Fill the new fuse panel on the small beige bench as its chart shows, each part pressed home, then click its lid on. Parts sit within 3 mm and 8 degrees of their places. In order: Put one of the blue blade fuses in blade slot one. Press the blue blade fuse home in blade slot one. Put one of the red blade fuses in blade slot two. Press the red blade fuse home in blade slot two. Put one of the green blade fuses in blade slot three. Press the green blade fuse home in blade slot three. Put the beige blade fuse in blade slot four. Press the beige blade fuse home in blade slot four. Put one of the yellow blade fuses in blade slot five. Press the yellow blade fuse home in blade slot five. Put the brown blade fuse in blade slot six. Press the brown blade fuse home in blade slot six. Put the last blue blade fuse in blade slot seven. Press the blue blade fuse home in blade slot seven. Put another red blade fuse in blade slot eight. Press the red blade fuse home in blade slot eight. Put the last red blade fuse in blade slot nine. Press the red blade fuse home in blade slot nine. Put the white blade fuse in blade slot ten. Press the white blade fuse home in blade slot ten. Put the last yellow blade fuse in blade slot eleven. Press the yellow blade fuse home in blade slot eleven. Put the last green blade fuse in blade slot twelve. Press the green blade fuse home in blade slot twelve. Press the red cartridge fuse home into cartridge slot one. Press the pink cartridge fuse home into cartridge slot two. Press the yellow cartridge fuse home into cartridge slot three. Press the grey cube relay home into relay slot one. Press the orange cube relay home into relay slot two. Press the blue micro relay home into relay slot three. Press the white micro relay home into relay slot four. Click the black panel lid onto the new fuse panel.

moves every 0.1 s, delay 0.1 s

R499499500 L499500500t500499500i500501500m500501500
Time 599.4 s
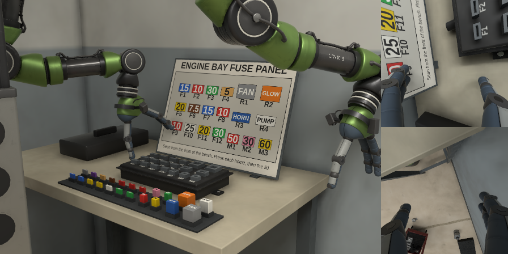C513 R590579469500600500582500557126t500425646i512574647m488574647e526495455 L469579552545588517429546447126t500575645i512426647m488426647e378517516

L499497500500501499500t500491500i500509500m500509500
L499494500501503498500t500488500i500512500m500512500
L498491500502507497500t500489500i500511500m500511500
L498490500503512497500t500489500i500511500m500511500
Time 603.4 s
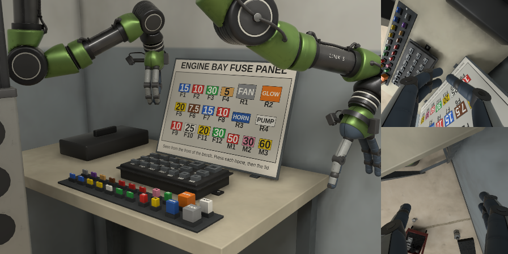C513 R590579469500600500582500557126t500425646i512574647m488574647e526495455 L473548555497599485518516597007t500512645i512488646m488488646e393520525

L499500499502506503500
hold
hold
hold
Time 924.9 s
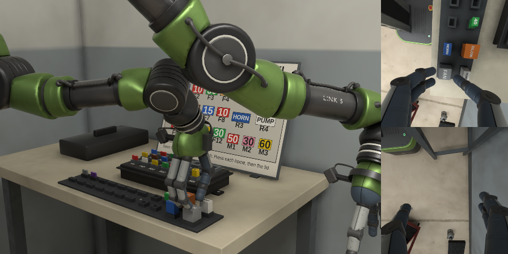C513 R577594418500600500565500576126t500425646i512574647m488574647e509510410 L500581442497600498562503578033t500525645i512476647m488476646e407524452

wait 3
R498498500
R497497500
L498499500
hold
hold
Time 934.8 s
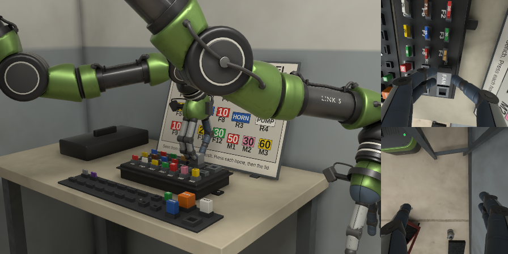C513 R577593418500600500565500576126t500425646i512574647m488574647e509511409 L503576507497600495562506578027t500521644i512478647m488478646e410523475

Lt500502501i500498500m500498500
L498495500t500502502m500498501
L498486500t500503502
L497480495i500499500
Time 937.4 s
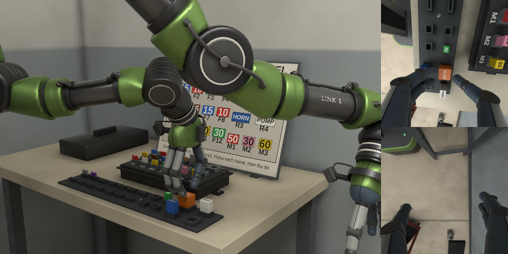C513 R577594418500600500565500576126t500425646i512574647m488574647e509511409 L497581459498600498562503578032t500525645i512476646m488475647e402527459

L498511500
L498510500
hold
L499503500
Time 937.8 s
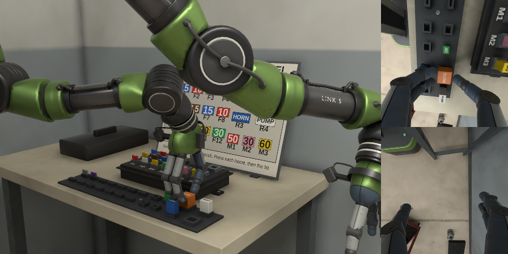C513 R577594418500600500565500576126t500425646i512574647m488574647e509511409 L497584459498600498562503578032t500525645i512476646m488475647e402527459

hold
hold
Lt500496500i500504500m500504500
Lt500495500i500505500m500505500
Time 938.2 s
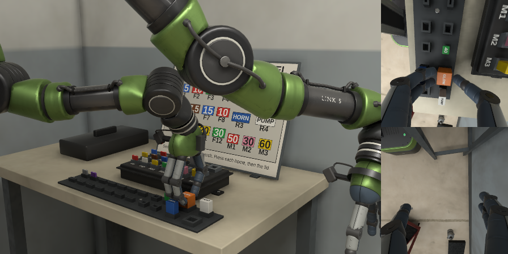C513 R577594418500600500565500576126t500425646i512574647m488574647e509511409 L498585459498600498562503578031t500524645i512476646m488476647e402527459

Lm500505500
Lt500495500i500505500m500505500
Lt500499500i500501500m500501500
Lt500488495i500509497m500509497
Lt500477489i500517493m500518493
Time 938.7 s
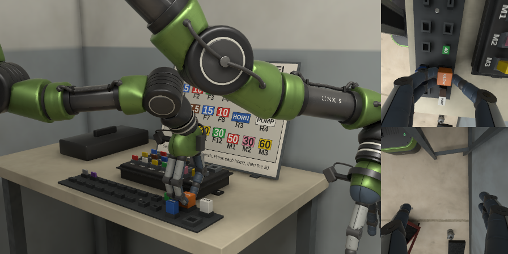C513 R577594418500600500565500576126t500425646i512574647m488574647e509511409 L497585459498600498562503578025t500521646i512480647m488480647e402527459

Lt500470483i500524489m500524489
Lt500472485
Li500525489m500525489
hold
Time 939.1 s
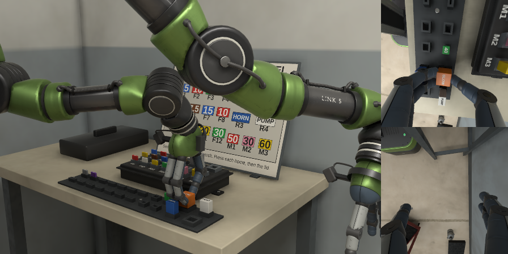C513 R577594418500600500565500576126t500425646i512574647m488574647e509511409 L497585459498600498562503578021t500518644i512480646m488480646e402527459

hold
L498490500
L499479500
L500463503
L502453507
L507456519
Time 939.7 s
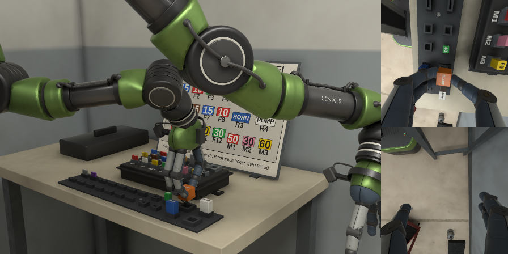C513 R577594418500600500565500576126t500425646i512574647m488574647e509511409 L498580459498600498562503578021t500518644i512480646m488480646e402527459

L512467532
L518482546499500501500
L521491555
L524497560t500474487
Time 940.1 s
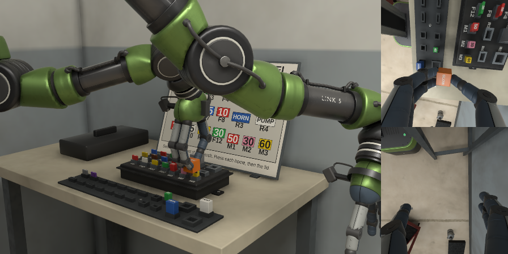C513 R577594418500600500565500576126t500425646i512574647m488574647e509511409 L502568470497600497562504578021t500518644i512480646m488480646e408524463

L524499560
L522500557500500500500
L520501552
L514508538500500500500
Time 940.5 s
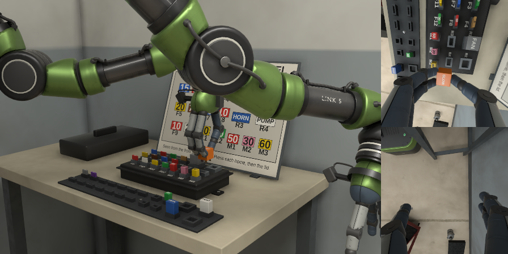C513 R577594418500600500565500576126t500425646i512574647m488574647e509511409 L510568490496600497562505578021t500518644i512480646m488480646e416519470

L508515524
L503516511500500500500
L500512504
L499506501
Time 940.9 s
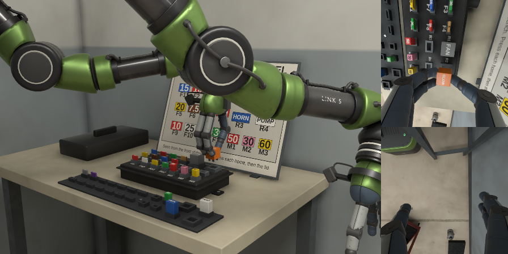C513 R577594418500600500565500576126t500425646i512574647m488574647e509511409 L513572498496600496562506578021t500518644i512480646m488480646e419517473

hold
hold
hold
hold
L498501500498500499500
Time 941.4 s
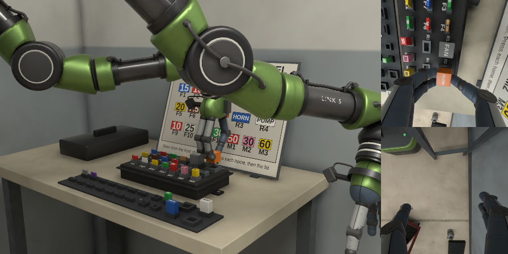C513 R577594418500600500565500576126t500425646i512574647m488574647e509511409 L514573499496600496562505578021t500518644i512480646m488480646e419517473

L498502500497500498500
L498503501497500499500
L498504500
L498504500499500500500
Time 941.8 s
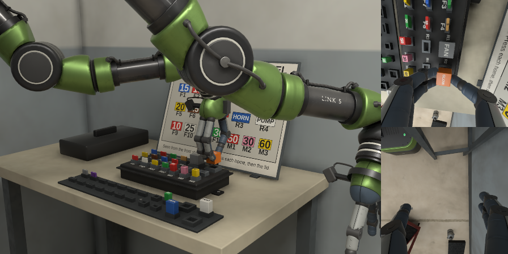C513 R577594418500600500565500576126t500425646i512574647m488574647e509511409 L514574499497600494562507578021t500518644i512480646m488480646e419517474

L498504500
L498504500t500475488i500526488m500526488
L498505500
L498506500
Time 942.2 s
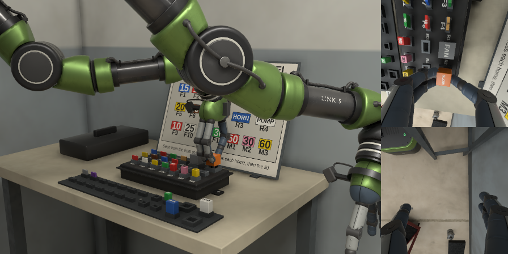C513 R577593418500600500565500576126t500425646i512574647m488574647e509511409 L513575499497600493562507578021t500518644i512480646m488480646e419517474

L498507500
L498508500
L497508499
L497509499
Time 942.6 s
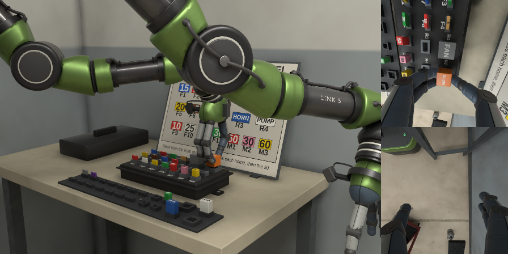C513 R577593418500600500565500576126t500425646i512574647m488574647e509511410 L514576498497600493562507578020t500518644i512481646m488481646e419517474

L497509499
L497510500
L497510499
hold
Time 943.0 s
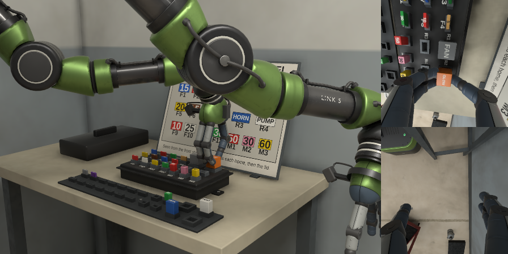C513 R577593418500600500565500576126t500425646i512574647m488574647e509511410 L514577498497600493562507578020t500518644i512481646m488481646e419517474

L497510499
R499499500 L497511499
L497512499t500472486i500523491m500523491
hold
L496512499
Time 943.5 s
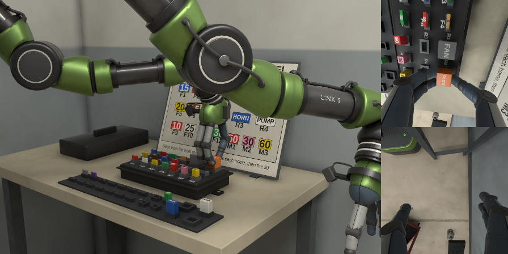C513 R577593418500600500565500576126t500425646i512574647m488574647e509510410 L514577498498600493562507578020t500518643i512480645m488480646e419517474

L496512499
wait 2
L497508500
L497504500
L497501501
L498499501
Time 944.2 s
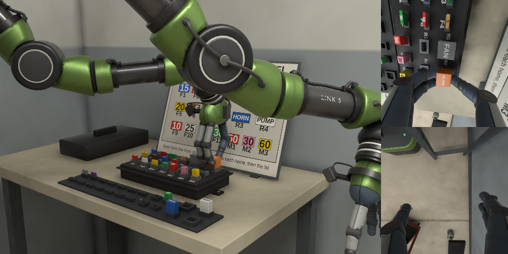C513 R577593418500600500565500576126t500425646i512574647m488574647e509511409 L514577498497600493562507578020t500517643i512480646m488480646e419517474

L498497500
L498496500
hold
hold
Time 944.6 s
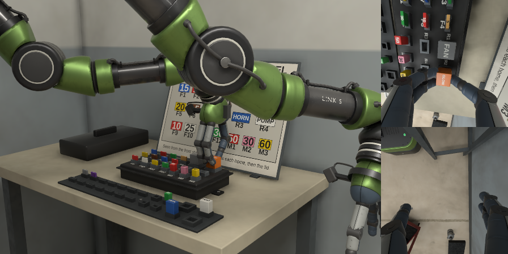C513 R577594418500600500565500576126t500425646i512574647m488574647e509511409 L514577498497600493562508578021t500518643i512480646m488480646e419517474

hold
Lt500486494i500513496m500513496
Lt500499500i500501500m500501500
Lt500501500i500499500m500499500
Lt500502500i500497500m500497500
Lt500502499i500497499m500497499
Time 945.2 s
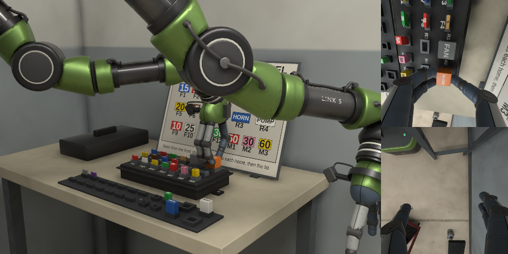C513 R577593418500600500565500576126t500425646i512574647m488574647e508511409 L514577498497600493562507578024t500520644i512479647m488479647e419517474

hold
L498500500i500499500
Lt500503501m500498500
L498494500t500504502i500499501
L498484500t500504502
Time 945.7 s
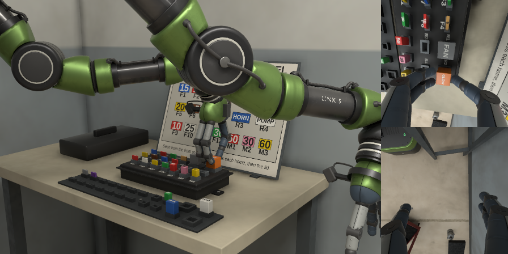C513 R577594418500600500565500576126t500425646i512574647m488574647e509511409 L514576499497600493562507578030t500522644i512476646m488475646e419517474

L496478496t500503501
L492478488501500499500i500499500
L486484475502500499500t500496500i500505500m500504500
L480491461503500498500
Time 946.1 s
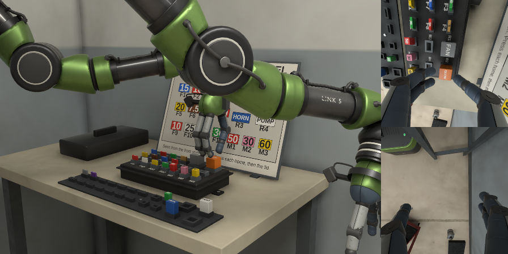C513 R577593418500600500565500576126t500425646i512574647m488574647e509511409 L512570497498600494562507578034t500526645i512475647m488475646e416519472

L475496450503500498500
L471498444503500498500t500497500i500504500m500504500
L470499443503500498500t500498499i500502499m500501500
L470500443503500498500t500488496i500510497m500509498
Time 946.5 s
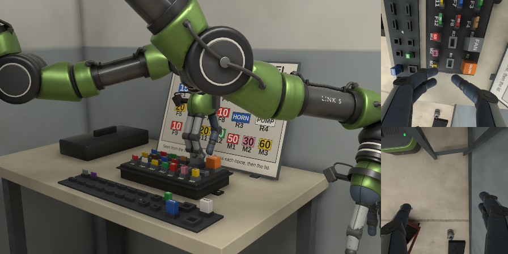C513 R577593418500600500565500576126t500425646i512574647m488574647e509511409 L505568480500600497562502578024t500521645i512480647m488479646e407525465

L470500443503500499500t500498500i500502500m500501500
L470501442503500499500t500490497i500508498m500508498
L472506446503500498500t500505502i500496501m500498501
L476515453503500498500i500496501
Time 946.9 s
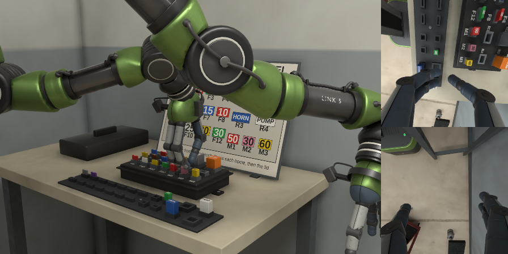C513 R577593418500600500565500576126t500425646i512574647m488574647e509511409 L497569464502600501562498578014t500515644i512485645m488483645e400528460

L482523466503500498500
L489528479503500499500m500498501
L493526490502500499500t500501501
L496520496
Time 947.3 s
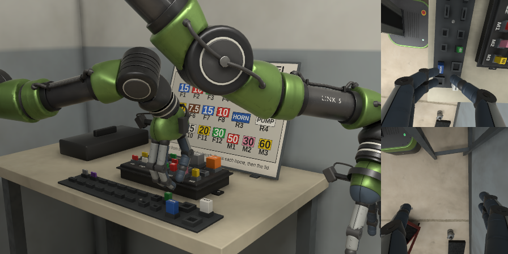C513 R577593418500600500565500576126t500425646i512574647m488574647e509511409 L490576450504600505562493578021t500519645i512482646m488482646e394530456

L498511500
hold
L499501500
hold
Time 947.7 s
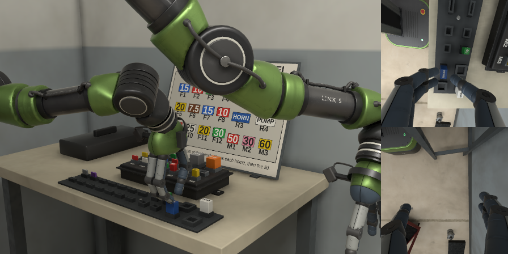C513 R577593418500600500565500576126t500425646i512574647m488574647e509511409 L490580450504600506562493578021t500519646i512482646m488481647e393530456

hold
hold
L499503500
L499506500
L499510500
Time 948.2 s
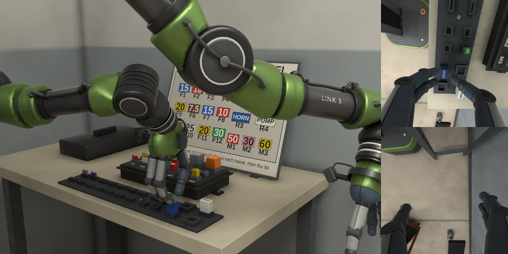C513 R577593418500600500565500576126t500425646i512574647m488574647e509511409 L490581450504600506562493578021t500519646i512482646m488481647e393530456

L499512500
L498510500
L498507500
hold
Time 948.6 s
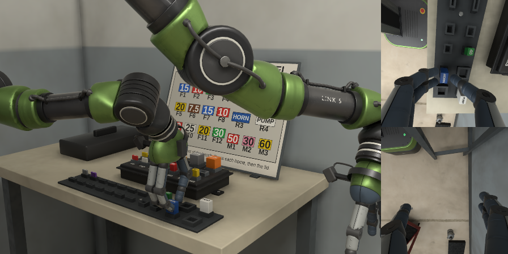C513 R577593418500600500565500576126t500425646i512574647m488574647e509511409 L490585450504600506562493578021t500519646i512482646m488481647e393530456

hold
hold
Lt500495500i500504500m500504500
Lm500505500
Lt500495500i500504500m500505500
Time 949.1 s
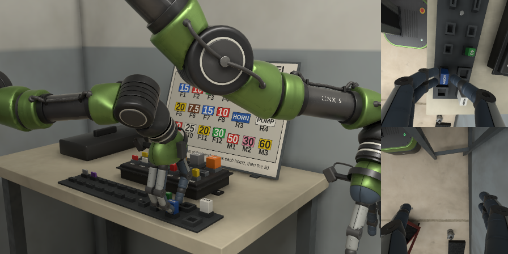C513 R577593418500600500565500576126t500425646i512574647m488574647e509511409 L490585450504600506562493578018t500518646i512483646m488483647e393530456

Lt500495500i500505500m500505500
Lt500499500m500501500
Lt500494497i500504498m500505498
L499500500t500482491i500512495m500514494
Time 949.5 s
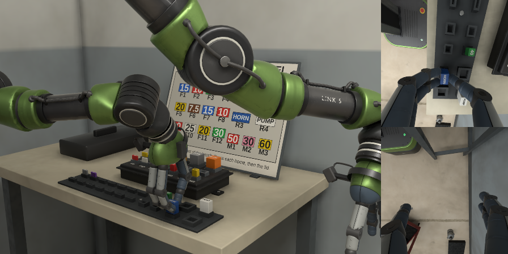C513 R577593418500600500565500576126t500425646i512574647m488574647e509511409 L490585450504600506562493578013t500515646i512486647m488485647e393530456

Lt500472484i500520490m500522490
Lt500471483i500523489m500524488
hold
hold
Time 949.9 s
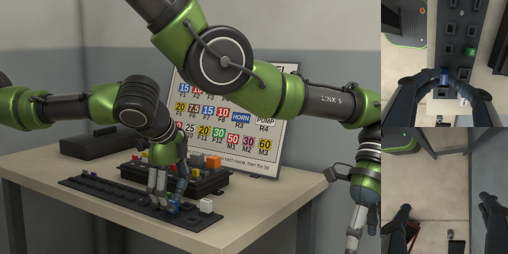C513 R577593418500600500565500576126t500425646i512574647m488574647e509511409 L490586450504600506562493578009t500512644i512486646m488486646e393530456

L499488500t500474485
L499476501m500525488
L500460505
L500453511
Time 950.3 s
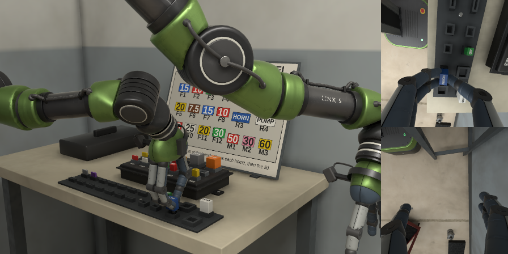C513 R577593418500600500565500576126t500425646i512574647m488574647e509511409 L490581450504600506562493578009t500512644i512486646m488486646e394530456

L502458526
L504470541499500501500
L506484556
L508493565499500501500
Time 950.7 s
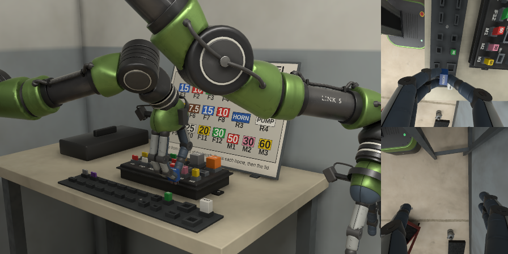C513 R577593418500600500565500576126t500425646i512574647m488574647e509511409 L492568459504600505562494578009t500512644i512486646m488486646e395530459

L509498569499500501500
L508499569499500501500
L508500567499500501500
L507501562499500501500t500474486i500524488
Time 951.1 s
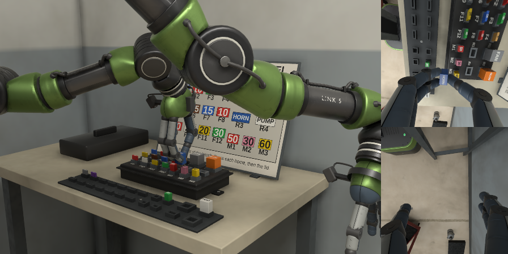C513 R577593418500600500565500576126t500425646i512574647m488574647e509511409 L494568479502600503562496578009t500512644i512486646m488486646e397529464

L505508548
L502515532499500501500
L500517516
L500513506
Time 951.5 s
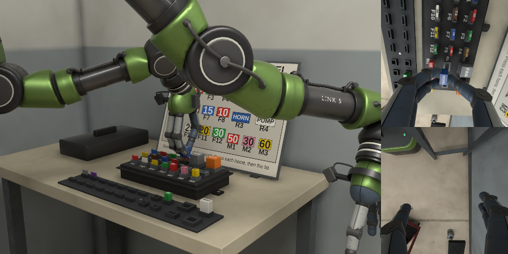C513 R577594418500600500565500576126t500425646i512574647m488574647e509511409 L496571497501600502562498578009t500512644i512486646m488486646e400528470

L499507501
hold
hold
hold
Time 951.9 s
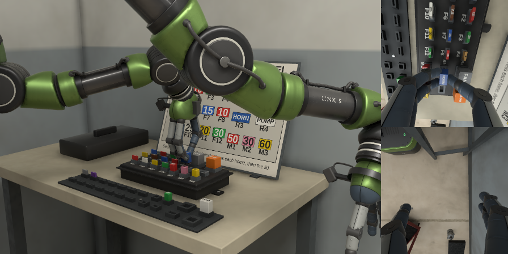C513 R577593418500600500565500576126t500425646i512574647m488574647e509511409 L497574498501600502562498578009t500512644i512486646m488486646e400528470

hold
L498501500499500499500
L498502499498500498500
L498503499
L498504500
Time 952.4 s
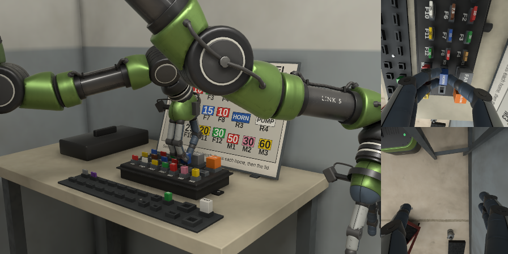C513 R577594418500600500565500576126t500425646i512574647m488574647e509511409 L496574498502600500562499578009t500512644i512486646m488486646e399528470

L498504500
L498505500
L499505500t500475487m500526487
L499506500
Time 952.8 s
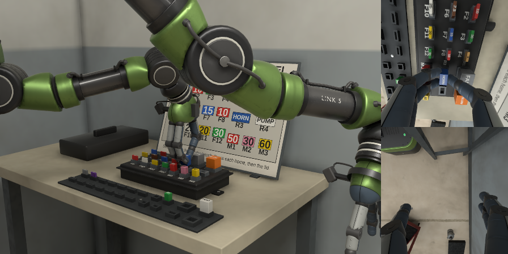C513 R577593418500600500565500576126t500425646i512574647m488574647e509511409 L496576498502600500562499578009t500512644i512486646m488486646e399528470

L498507500
L498508500
L498509500
L498509500
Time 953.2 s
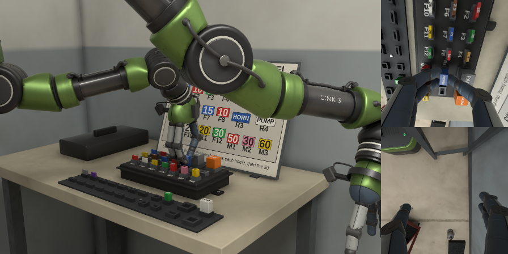C513 R577593418500600500565500576126t500425646i512574647m488574647e509511409 L496576498503600500562498578008t500512644i512486646m488486646e399528470

L498510500
L497510500
L497511500t500473484i500522490m500523489
L497512500
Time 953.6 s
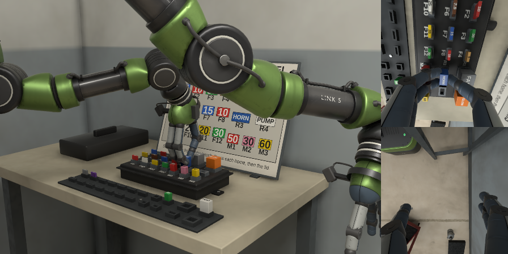C513 R577593418500600500565500576126t500425646i512574647m488574647e509510410 L496576498503600500562498578008t500512644i512486646m488486646e399528470

L497513499
L497513499
L497512499
L496513499
hold
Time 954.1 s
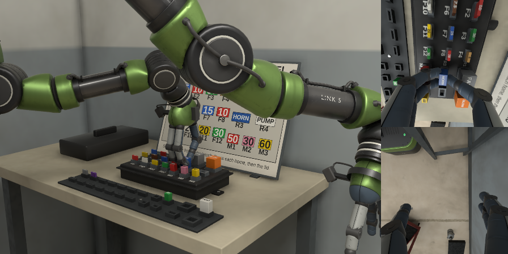C513 R577593418500600500565500576126t500425646i512574647m488574647e509510410 L497577498503600500562498578008t500511643i512485646m488485646e399528470

hold
hold
L497508500
L497504500
L498501501
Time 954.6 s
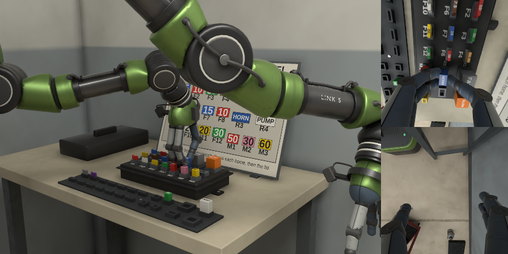C513 R577593418500600500565500576126t500425646i512574647m488574647e509510410 L497577498503600500562498578008t500511643i512486646m488486646e399528470

L498499501
L498497501
L498496500
hold
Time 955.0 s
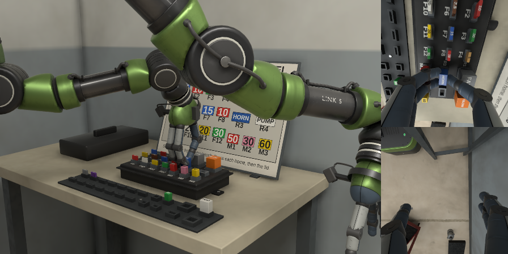C513 R577594418500600500565500576126t500425646i512574647m488574647e509511409 L497577498502600500562499578009t500511643i512485646m488485646e399528470

hold
hold
Lt500486493i500512495m500513495
Lt500499500i500501500m500501500
Lt500501500i500499500m500499500
